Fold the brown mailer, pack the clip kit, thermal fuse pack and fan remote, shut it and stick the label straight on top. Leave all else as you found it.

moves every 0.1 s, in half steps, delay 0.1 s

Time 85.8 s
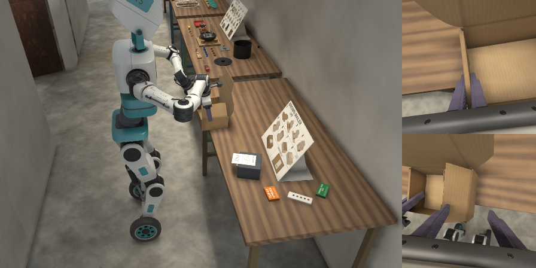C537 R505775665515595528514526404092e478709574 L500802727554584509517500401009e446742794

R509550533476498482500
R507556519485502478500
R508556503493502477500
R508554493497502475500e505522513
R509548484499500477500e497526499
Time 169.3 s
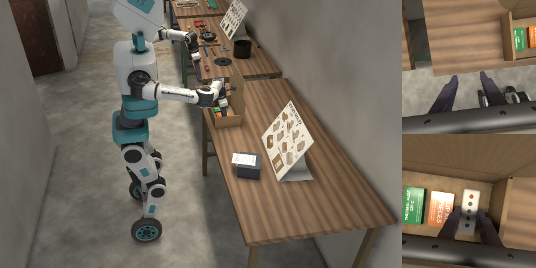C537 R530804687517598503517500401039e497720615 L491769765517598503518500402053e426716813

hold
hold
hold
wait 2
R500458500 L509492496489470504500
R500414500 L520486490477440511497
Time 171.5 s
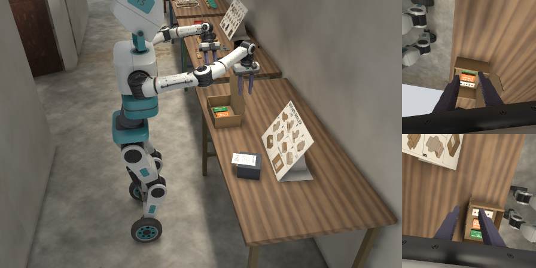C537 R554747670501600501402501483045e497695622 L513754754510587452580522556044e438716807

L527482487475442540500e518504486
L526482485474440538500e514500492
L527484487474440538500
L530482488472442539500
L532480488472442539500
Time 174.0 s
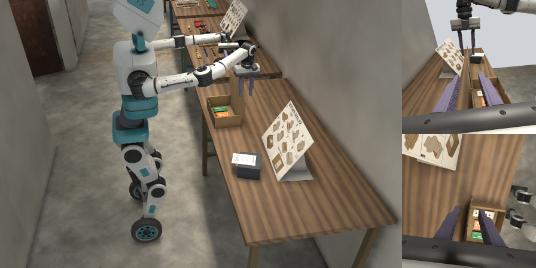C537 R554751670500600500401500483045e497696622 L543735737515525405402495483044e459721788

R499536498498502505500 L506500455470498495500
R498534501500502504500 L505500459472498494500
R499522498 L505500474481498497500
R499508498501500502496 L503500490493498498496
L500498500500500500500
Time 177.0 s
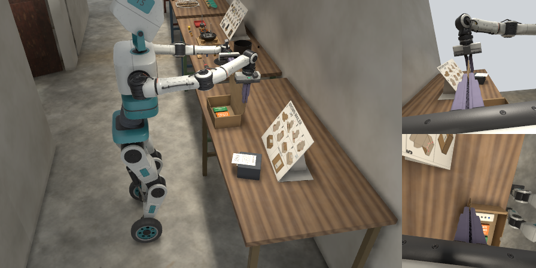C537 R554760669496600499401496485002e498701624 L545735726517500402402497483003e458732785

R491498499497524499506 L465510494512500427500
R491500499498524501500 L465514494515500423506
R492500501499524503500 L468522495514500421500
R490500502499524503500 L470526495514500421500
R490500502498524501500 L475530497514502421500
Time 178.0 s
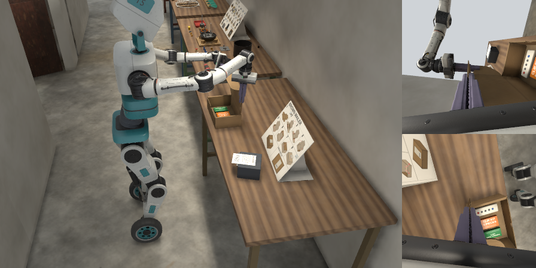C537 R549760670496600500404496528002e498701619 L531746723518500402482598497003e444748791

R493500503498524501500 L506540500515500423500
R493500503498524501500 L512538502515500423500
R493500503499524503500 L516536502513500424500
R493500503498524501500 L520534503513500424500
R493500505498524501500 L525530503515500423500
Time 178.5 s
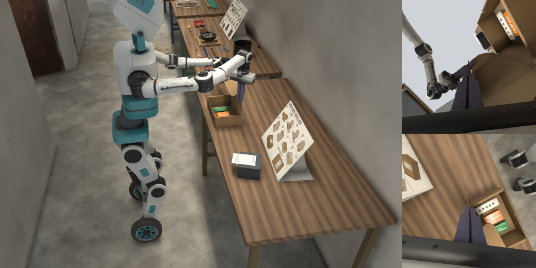C537 R547760671496600499413497549002e498700618 L533756724517499401553585509003e447753785

R491498506498528501500 L526524505513498430500
R489498511498544501500 L516514502508498456500
R485498517498562501500e500492504 L506506500
R485498521498570501500e498490507 L502504499501500497500
R485498523498572501500 L500502500
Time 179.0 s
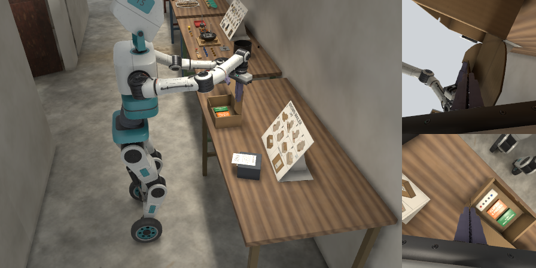C537 R544759674496600499442499582002e498699618 L538761724518500402586549515002e452751779

R490498523498572501500
R494500522498566501500 L497502499500500504500
R497500514498542501500 L493498498498500516500
L488494498496500527510
L491496499497500520500
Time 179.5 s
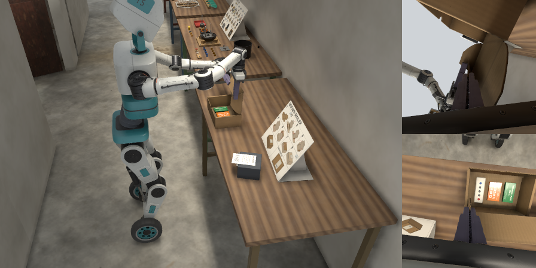C537 R542759679496600499490500599002e498698621 L537761724518500402583553515002e451752779

hold
hold
hold
hold
L500498504
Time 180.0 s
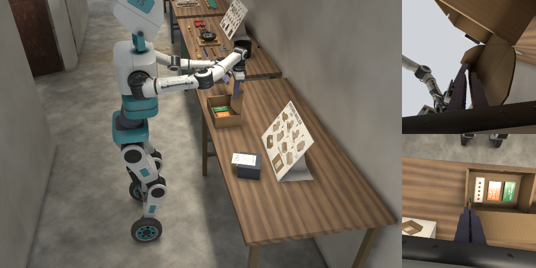C537 R542759679496600499490500600002e498698621 L536760724518500402578561514012e450752781

L496500527
L491498553502500499500
L486492562512502491503
L482484557524504478510
L475470551543508462500
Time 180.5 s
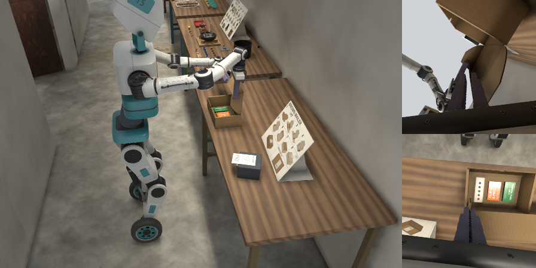C537 R542759679496600499490500600002e498698621 L534760734517503402580558516012e449750784

L471460546560510446517
L478458541568512439500
L488464535569514447505
L506478521575514477500
L521492509583508508505
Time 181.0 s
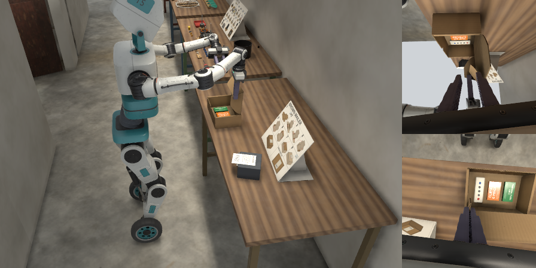C537 R542759679496600499490500600002e498698621 L528750746520547414597503524035e442737799

L535498501588504521500
L541500501587502524505
L539498500578502523500
L532496500568502520500
L526494500558502516500
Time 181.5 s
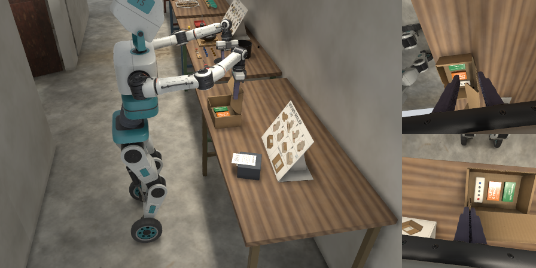C537 R542759679496600499490500600002e498698621 L538749747502598479598502519045e469705773

L515496500533500508500
hold
L501504502500500500500
hold
hold
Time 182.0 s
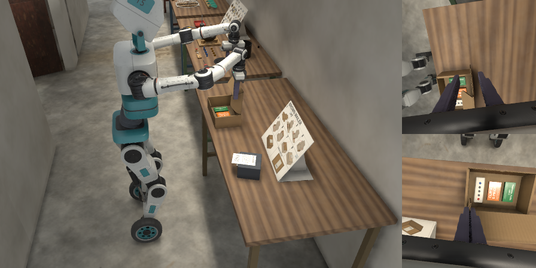C537 R542759679496600499490500600002e498698621 L540748748496600499598504520045e472700763

hold
L500506500
L500526500500502500500
L502546499500506500500
L504556500500506500500
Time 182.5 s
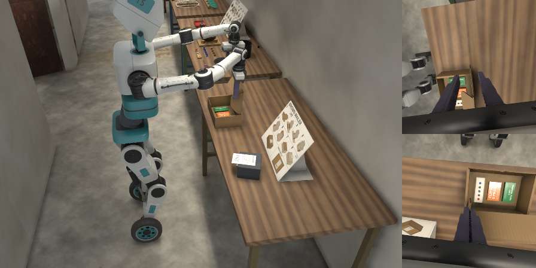C537 R542759679496600499490500600002e498698621 L541750747496600499598504519045e472702763

L504552500499506503500
L503532501
L502510499500502500496
hold
hold
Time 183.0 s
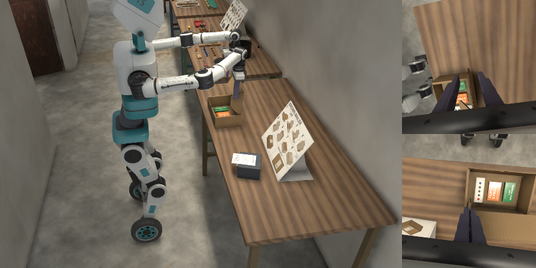C537 R542759679496600499490500600002e498698621 L541761747495600499599505514045e473707763

hold
hold
L500500500500498500496
hold
L500500500500500500496
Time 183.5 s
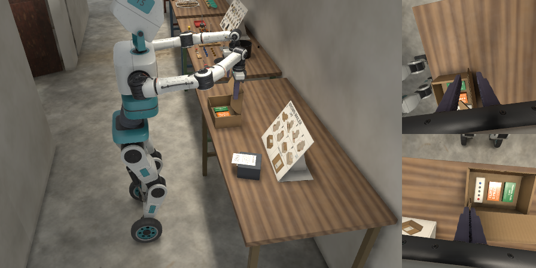C537 R542759679496600499490500600002e498698621 L542761747495600499599505515037e473707763

hold
L500500500500500500496
hold
L500500500500500500496
hold
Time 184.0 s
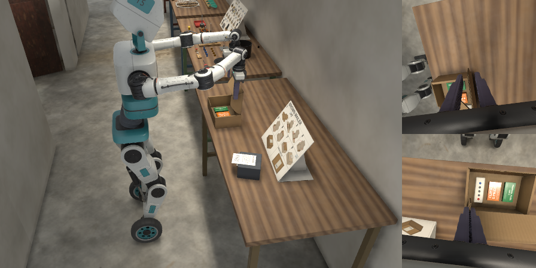C537 R542759679496600499490500600002e498698621 L542761747495600499599505515024e473707763

L500500500500500500496
hold
L500500500500500500496
hold
L500500500500500500496
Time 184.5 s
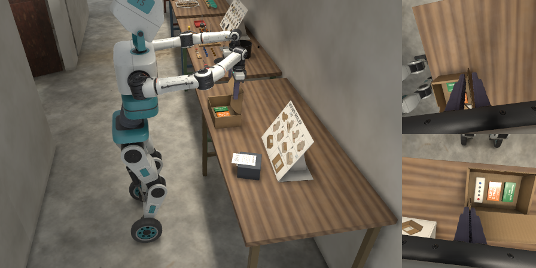C537 R542759679496600499490500600002e498698621 L542761747495600499599505515017e473707763

hold
L500500500500500500497
hold
L500500500500500500497
hold
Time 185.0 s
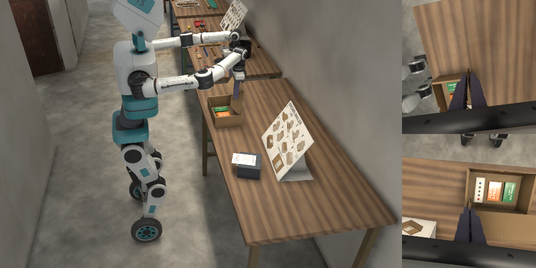C537 R542759679496600499490500600002e498698621 L542761747495600499599505515003e473707763

L498500501500500500497
hold
hold
L497500499500494500506
L483498494500464500500
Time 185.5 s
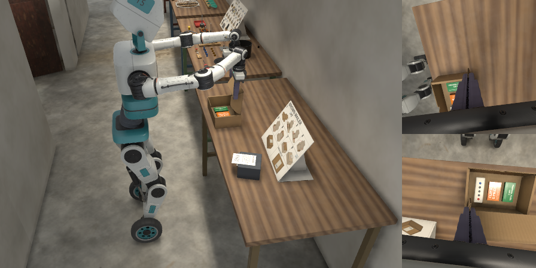C537 R542759679496600499490500600002e498698621 L541761747496600500598504517002e472707764

L468498489503430501500
L464498480503416501500
L466498475503412501500e491504527
L470498469503412501500e494496517
Re500500500 L475498465503412501500e497486508
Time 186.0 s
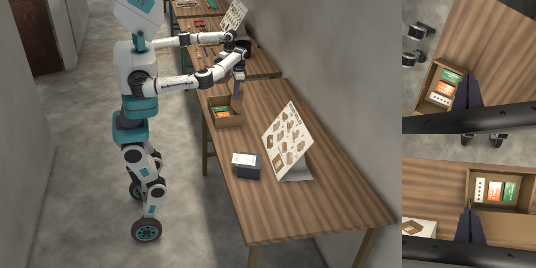C537 R542759679496600499491501600002e498698621 L533760742496600500560502580002e469710773

L483498462503412501500e501490497
L488498459503412501500e507498486
L494498457503412501500e511496479
R498500501501502497500 L497500460502418499500
R487506501503502486500 L489508472501450487500
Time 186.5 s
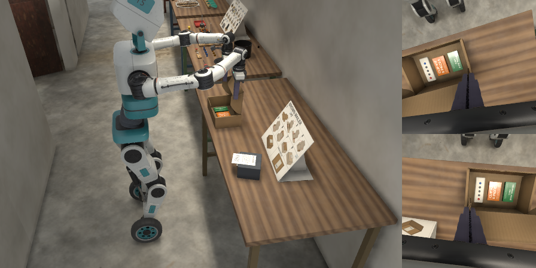C537 R542759679496600499491501600002e498698621 L530760732496600500490499599002e470708771

R476510499504502473500 L475514486502482473500
R469514497506502465500 L467518494504498466500
R468518495506500465500 L470520495506502465500
R470522495506500465500 L472524494506500465500
R470524495506500465500 L474526495506500465500
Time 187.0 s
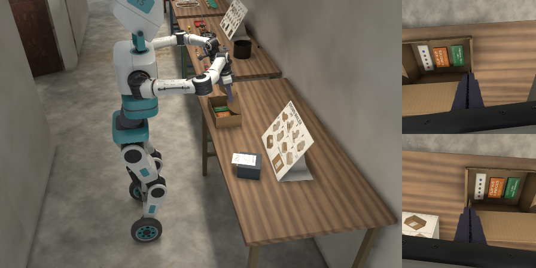C537 R535763678524597504492498600002e496697605 L523765729524597505475501597002e463712784

R470526495506500465500 L474528495504502466500
R473526496506500465500 L475530497504502466500
R475528497505500468500 L477532496506500465500
R478530498505500468500 L481532497506500465500
R481532497505500468500e505524507 L486534497504500466500
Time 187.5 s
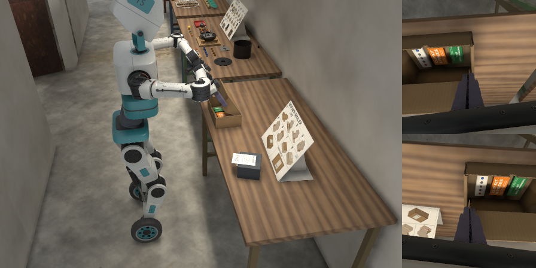C537 R528770676556583509491495599002e493700597 L517772728555583510476504597003e456719792

R484532498504500466500e508526516 L486534497504500466500
R487530499505500468500 L488532496505500468500
R489528500505500470500 L491530495504500473500e513496489
R494518500503500481500 L497520497503502481500e521464487
R499506503502500493500 L499508498502502493500e511476496
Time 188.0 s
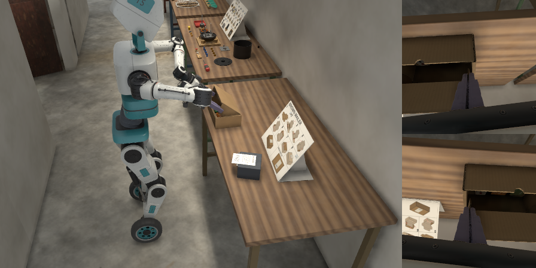C537 R523779676578561513489493599002e495711601 L513781728578561514478507597003e455725792

Le504492499
hold
L502500499501502502520
hold
hold
hold
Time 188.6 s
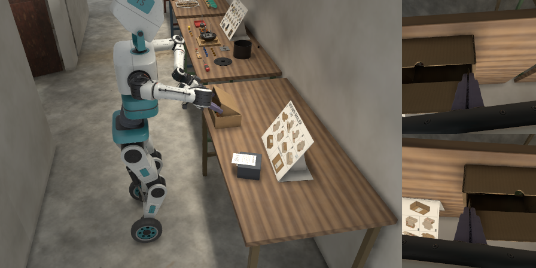C537 R523779676578561513489493599002e496711601 L513782728578560513478507597003e456724792

L501498502
L484484498498500512500
L461466494496500527503
L453450495499516541500
L459442499504540548506
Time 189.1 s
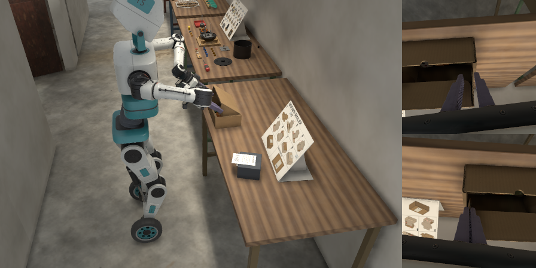C537 R523779676578561513489493599002e496711601 L508777727569571511479505598026e454716795

Re500500500 L474440500509560546500e450412548
L491444499513572538500e457422532
L504450494520580524510e478448511
L515464490532586509500
L525478486540590497510
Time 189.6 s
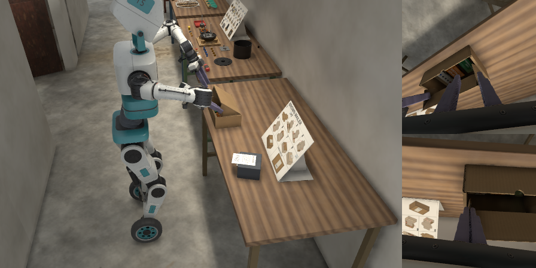C537 R524779676578561513489493599002e496711601 L504763726542590490533495594042e446701802

L532486483543592494500
L534492482542590492508
L535500484539584491500
L533512487530564495496e524492473
L531530490514532497500
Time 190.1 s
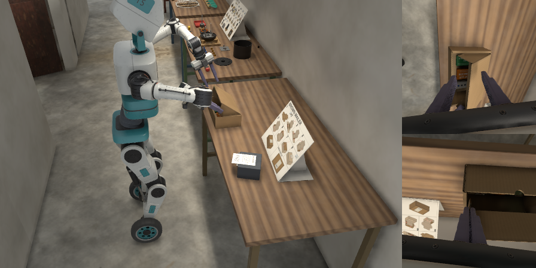C537 R524779676578561513489493599002e496711601 L512760722538592492589466531060e453696795

L528546493504510499500
L526552496
L519542495500500500496
L510520498
L502504499499498498496
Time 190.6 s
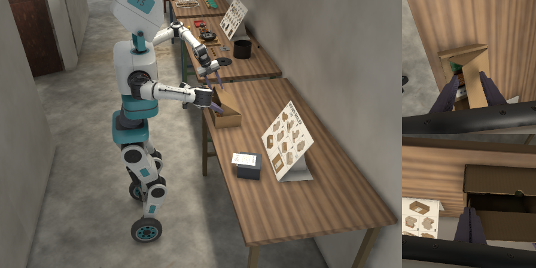C537 R524779676578561513489493599002e496711601 L519770720537592492592464515052e457701790

L500500500
L500500500500500500496
hold
L500500500500500500496
hold
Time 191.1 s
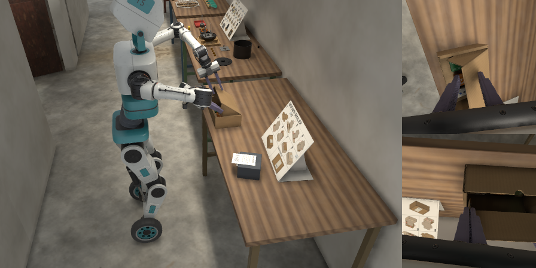C537 R524779676578561513489493599002e496711601 L520771720538592492592463515039e458701790

L500500500500500500496
hold
L500500500500500500496
hold
hold
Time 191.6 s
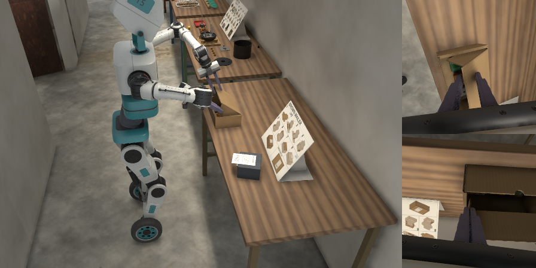C537 R524779676578561513489493599002e496711601 L520771720538592492592463515032e458701790

hold
R500500500500500500520
hold
L500500500500500500497
hold
L498502501
hold
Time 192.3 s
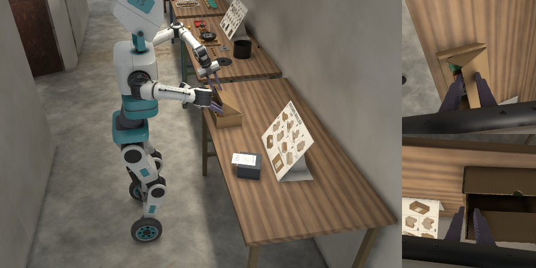C537 R524779676578561513489493599022e496711601 L520771720539592492592463515030e458701790

R492494497
R476480492499498503500
R462468491497498514500
R458466493494500535500
R465466488493496542500 L498508501502500495500
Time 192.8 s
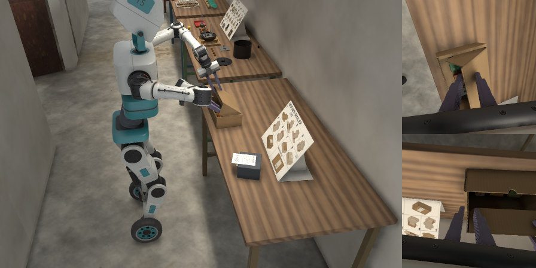C537 R518774674573567512489494599022e495708599 L520771720538592492592463515030e458701790

R482464475494484533500 L491520499503498481500
R493464466497476525500 L486530497504498473508
R498464462498474522500 L483534496503500471500
R502466461497472520500 L481534495502500484515
R505470459496468517500e444486430 L479532495498500507500e503506497
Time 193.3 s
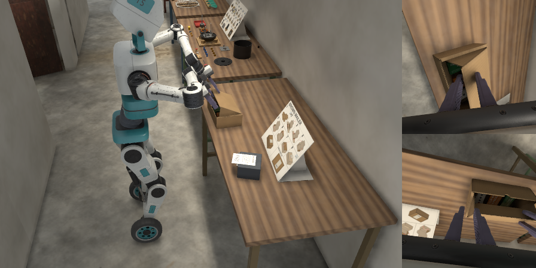C537 R514763665546586520470493595022e482698576 L516777719556582496582445514030e457706792

R510474455494462513500 L480532497494500535500
R514482454491458510500 L485530500492500561500
R519488456490458508500 L487528499489500575500
R519494460490460506500 L493522498486500574500e533544459
R518494463491462504500 L497522497487500570500
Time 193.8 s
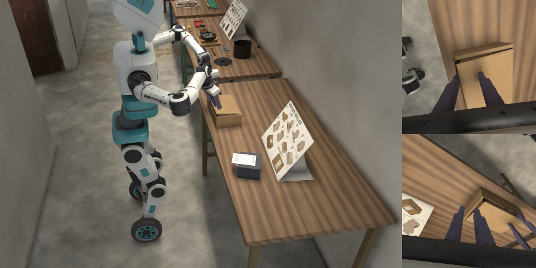C537 R518758653529592528438495578022e471699564 L512784719508599488598495517046e462708786

R513496473494474502500 L497518497489500549500
L499506496495500521500
R499500498498498501500 L498484501
L498448505
L502442506
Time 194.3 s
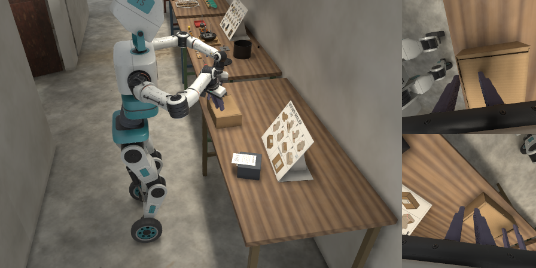C537 R519757650524593529429496570022e470699563 L512783718485597483597518517045e466712779

L501470504
hold
hold
hold
R500500500 B500500494
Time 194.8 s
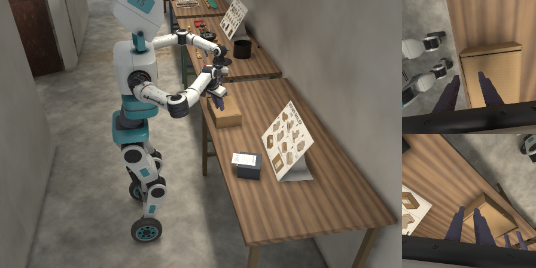C537 R519757650524593529429496571022e470699563 L512777719485597483597518517045e465708780

B500500480
R501500497 L501500497 B500500463
L500500496 B500500449
R499500496 B500500442
B500500442
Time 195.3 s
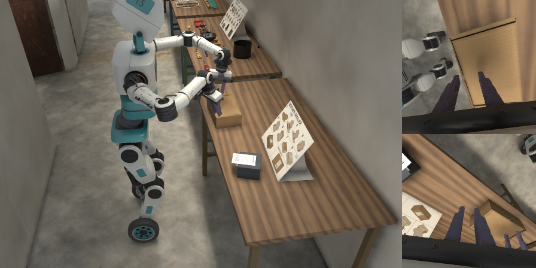C537 R515757634527593525439496579022e458699556 L516777704483597485598518504045e475708772

B500500449
B500500462
R501500502 B500500480
hold
R501500504 L501500504
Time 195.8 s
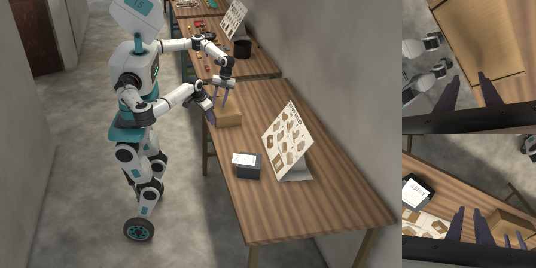C537 R507757618531593522450496587022e436699548 L518777687481598488598518490045e490708758

hold
hold
R500502496504502500500
R505512474523512504500
R511520451545522506503
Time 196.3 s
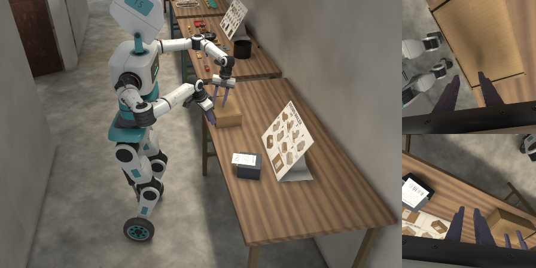C537 R507758618530592524452493587022e436700548 L518777688481597488598518491045e490708759

R514524438553526505500
R516522436553526505504
R516522438554526507500
R516522436554528507505
R517520433554528507500
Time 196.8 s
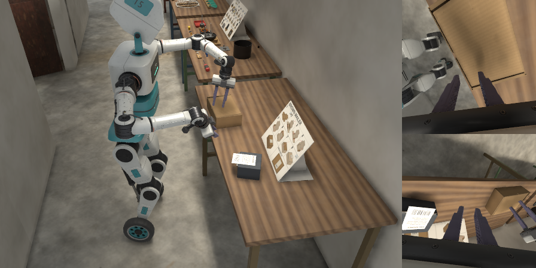C537 R511764601535573559475447581027e417709541 L518777688481597488598518491045e490708759

R517518433553528505500
R517518435553528505500
R519518432556528506503
R520518432556528506500
R520516430553528505500
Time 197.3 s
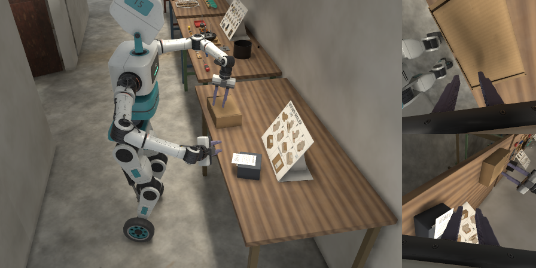C537 R516770582551539577498411546030e413714541 L518777688481597488598518491045e490708759

R521514427553528505500
R520514430551526504500
R513508456531516503500e527526509
Re512504502
hold
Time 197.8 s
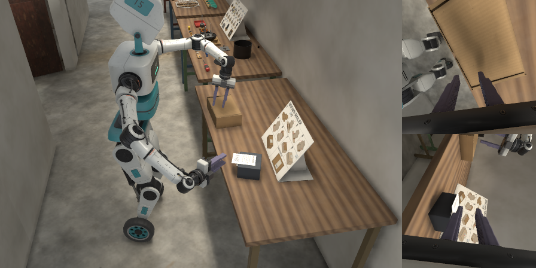C537 R520773566565510575507401508030e422723543 L518777687481597488598518491045e490708759

hold
R500502500
hold
R507516508
R518544519
